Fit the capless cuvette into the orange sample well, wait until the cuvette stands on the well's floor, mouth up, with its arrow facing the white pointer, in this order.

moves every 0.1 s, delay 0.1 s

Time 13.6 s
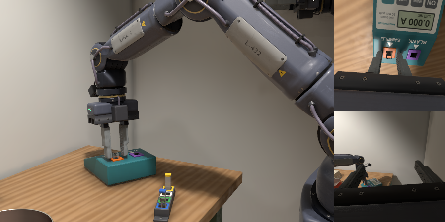C512 R568484521402507517518505598110e672467448 L473574469506599491584500554031e520484424

L504461494500501500540
L506463491500501500540
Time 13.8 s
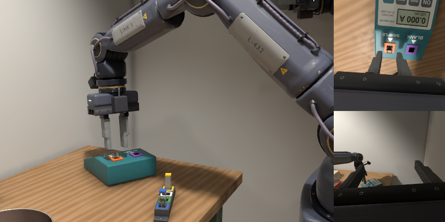C512 R568484521402507517518505598110e672467448 L473567468506599491584500554031e522482423

L506473491500501500540
L505486493500501500540
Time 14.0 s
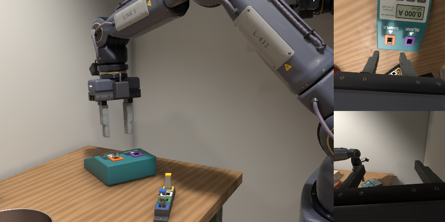C512 R568484521402507517518505598110e672467448 L474560467505599491584500554052e524478420

L503494497500500500540
L501498499500500500539
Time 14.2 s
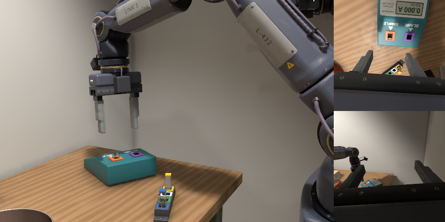C512 R568484521402507517518505598110e672467449 L475557465505599491585500553077e526476418

hold
hold
